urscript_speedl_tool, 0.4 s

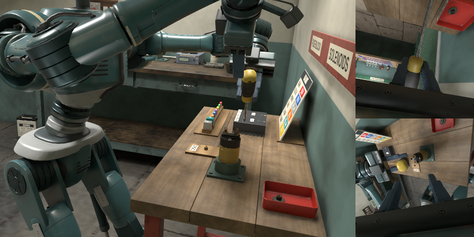R 131 83 687, 17 75 64, -19 66 -72, 55. L 180 181 810, -18 71 -68, 97 0 -25, 27. Base. Camera 428, 2 30 96, 100 -6 0

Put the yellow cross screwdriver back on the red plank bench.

speedl(in_tool([-0.038, 0.108, -0.118, 0.00, 0.00, 0.00]), a=5) # right
rq_move(127) # right
speedl(in_tool([0.095, 0.013, -0.054, 0.18, 0.22, 0.43]), a=5) # left
rq_move(254) # left
set_base([0.000, 0.000, 0.000])
